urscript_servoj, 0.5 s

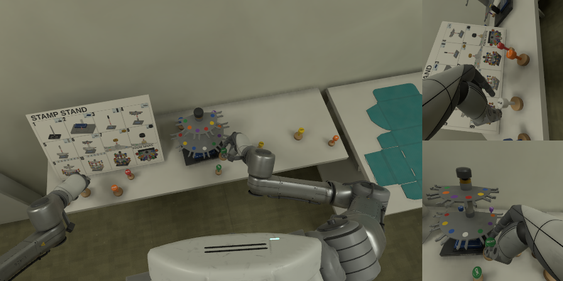R joints 16 46 -56 126 -2 -67 106, 523 -137 115, 17 47 -87, 94 -34 0, 9, tips 16 32 134, 17 66 136, 7 49 67, -11 46 60. L joints 14 79 -59 114 0 -23 33, 523 414 85, 36 30 -88, -64 77 0, 18, tips 15 -26 134, 17 -75 136, 7 -47 81, -11 -43 71. Torso joints 813. Base. Camera 81 28 1144, 43 -11 -90, -25 -97 0
servoj([0.2849, 0.7958, -0.9830, 2.1996, -0.0360, -1.1700, 1.8414]) # right
rq_move(232) # right
set_thumb([0.016, 0.032, 0.134]) # right
set_index([0.017, 0.066, 0.136]) # right
set_middle([0.007, 0.049, 0.067]) # right
set_ring([-0.011, 0.046, 0.060]) # right
servoj([0.2362, 1.3832, -1.0262, 1.9868, 0.0071, -0.3942, 0.5775]) # left
rq_move(210) # left
set_thumb([0.015, -0.026, 0.134]) # left
set_index([0.017, -0.075, 0.136]) # left
set_middle([0.007, -0.047, 0.081]) # left
set_ring([-0.011, -0.043, 0.071]) # left
set_torso([0.813])
set_base([0.000, 0.000, 0.0000])

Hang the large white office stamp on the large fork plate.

servoj([0.3372, 0.7481, -0.9795, 2.1279, -0.0040, -1.1632, 1.8243]) # right
rq_move(255) # right
set_thumb([0.017, 0.038, 0.133]) # right
set_index([0.018, 0.060, 0.134]) # right
servoj([0.2191, 1.3490, -1.0201, 1.9530, -0.0170, -0.3912, 0.5691]) # left
rq_move(219) # left
set_thumb([0.015, -0.030, 0.134]) # left
set_index([0.016, -0.070, 0.136]) # left
set_middle([0.007, -0.047, 0.080]) # left
set_base([0.000, 0.000, -0.0003])
